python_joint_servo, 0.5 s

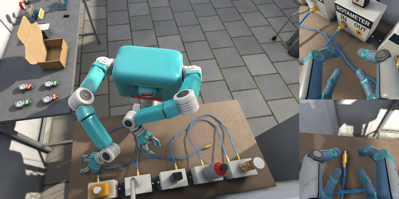R joints 113 29 -116 68 86 -90 -101, 614 -249 83, 28 -70 -66, -83 17 -53, 46, tips 0 -30 123, 30 0 123, 0 30 123, -30 0 123. L joints 124 21 -105 93 -90 98 97, 485 94 106, 46 61 -65, 84 -5 54, 46, tips 0 30 123, 29 0 123, 0 -29 123, -30 0 123. Torso joints 363. Base. Camera 705 107 1036, -49 -7 -87, -14 99 0
right.servo_j([1.979, 0.506, -2.030, 1.183, 1.499, -1.578, -1.769])
right.gripper.move(0.046)
right.move_thumb(0.000, -0.030, 0.123)
right.move_index(0.030, 0.000, 0.123)
right.move_middle(0.000, 0.030, 0.123)
right.move_ring(-0.030, 0.000, 0.123)
left.servo_j([2.171, 0.367, -1.840, 1.622, -1.565, 1.708, 1.685])
left.gripper.move(0.046)
left.move_thumb(0.000, 0.030, 0.123)
left.move_index(0.029, 0.000, 0.123)
left.move_middle(0.000, -0.029, 0.123)
left.move_ring(-0.030, 0.000, 0.123)
torso.move(0.363)
base.move(0.000, 0.000, 0.000)

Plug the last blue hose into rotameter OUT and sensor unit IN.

right.servo_j([1.908, 0.427, -2.030, 1.014, 1.500, -1.587, -1.796])
right.move_middle(0.000, 0.029, 0.123)
right.move_ring(-0.029, 0.000, 0.123)
left.servo_j([2.169, 0.378, -1.837, 1.620, -1.512, 1.747, 1.744])
left.move_index(0.030, 0.000, 0.123)
